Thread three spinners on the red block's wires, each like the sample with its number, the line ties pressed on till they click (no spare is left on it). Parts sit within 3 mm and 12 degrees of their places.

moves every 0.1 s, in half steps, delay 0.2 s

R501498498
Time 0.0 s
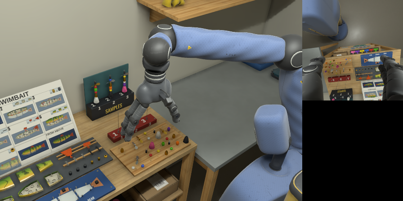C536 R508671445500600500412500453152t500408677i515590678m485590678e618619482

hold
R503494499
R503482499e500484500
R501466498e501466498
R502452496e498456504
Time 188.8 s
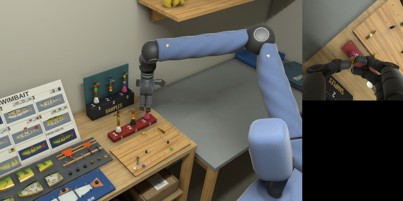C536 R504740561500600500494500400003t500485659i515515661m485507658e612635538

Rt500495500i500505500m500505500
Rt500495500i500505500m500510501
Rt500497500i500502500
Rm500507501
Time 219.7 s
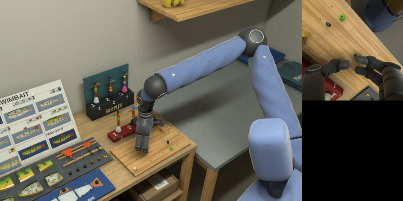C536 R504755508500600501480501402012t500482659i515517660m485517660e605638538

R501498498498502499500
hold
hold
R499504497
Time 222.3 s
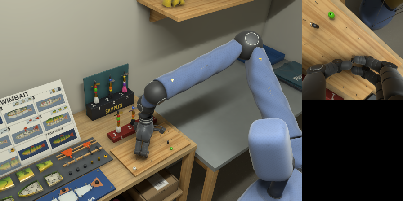C536 R504762507500600500473500404000t500487658i515511660m485507658e603643542

R499490497t500507496
R499484497t500507496i500491496m500497499
R500476500t500507496
R494454513m500498499e509478487
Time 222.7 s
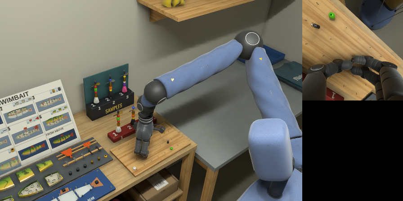C536 R504760507500600500473500404000t500488658i515512661m485506658e604643542

R487434531i500490495e511470479
R477424551e509470478
R471428566e502474479
R467426575
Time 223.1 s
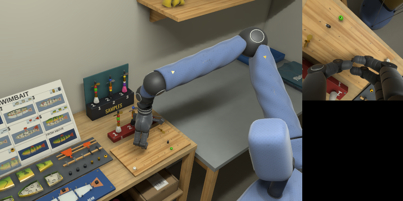C536 R502750512500600500473500404000t500488659i515512661m485504657e606638539

R469426576e489460459
R467426575e484450443
R467428575e474460449
R469444576e465482467
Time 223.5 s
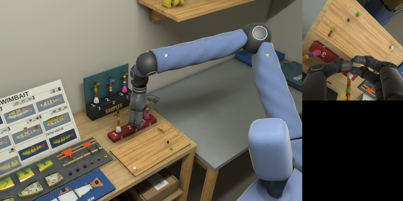C536 R495735528500600499474499404000t500488659i515512661m485504657e606631533

R468460578
R474484561
R484500537
R494504513
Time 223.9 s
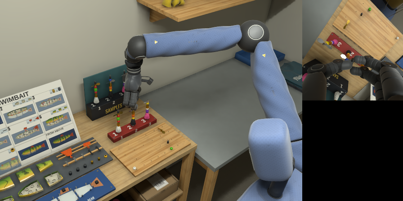C536 R489724545500600499473499404000t500488659i515512661m485504657e600626524

hold
hold
R499498497502500501500
hold
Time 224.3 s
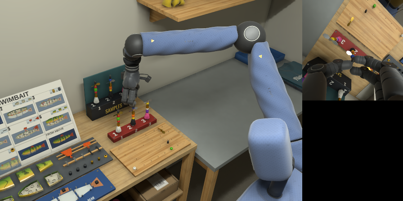C536 R487725548500600500474500404000t500488659i515512661m485504657e597627524

hold
R499502497
R499506497
R499508497
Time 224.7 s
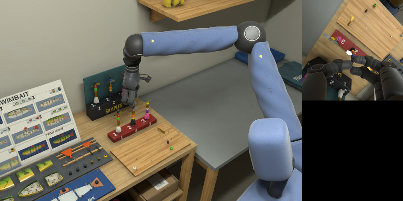C536 R487725548500600500474500404000t500488659i515512661m485504657e597627524

R499506497
R500506496
R500506496
R499506497
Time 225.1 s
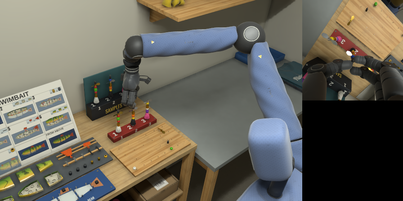C536 R487727549500600500473500404000t500488659i515512661m485504657e597628525

hold
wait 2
Rt500512493i500486492m500496498
R499500497t500515490i500483490m500493496
R499504497m500493496
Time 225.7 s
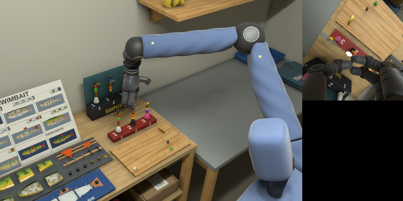C536 R487728548500600500473500404000t500488659i515512661m485504657e597628526

R500506496t500516490i500481490m500494497
R500508496i500481489
R500512496
R500514496
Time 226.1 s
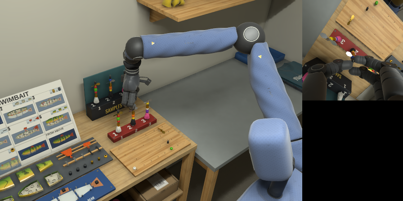C536 R487728548500600500473500404000t500489659i515512661m485501656e597628526

R500514496
R500514496
Rt500516489i500482491
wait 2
R500508496
R500502496
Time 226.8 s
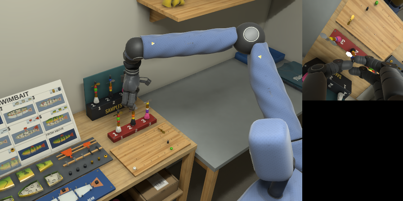C536 R487729549500600500473500404000t500489658i515512661m485500656e597629526

R500498496
R500494496
R500492496
hold
Rt500517488i500481489m500494496
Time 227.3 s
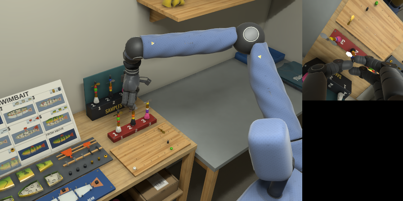C536 R487728549500600500474500404000t500489659i515512662m485501657e597629526

hold
Rt500516489i500482490m500495497
R500496496t500514490i500483491m500496497
Rt500510493i500488494m500498498
Rt500504498i500496498m500499499
Rt500499500i500501500m500501500
Rt500498500i500502500m500502500
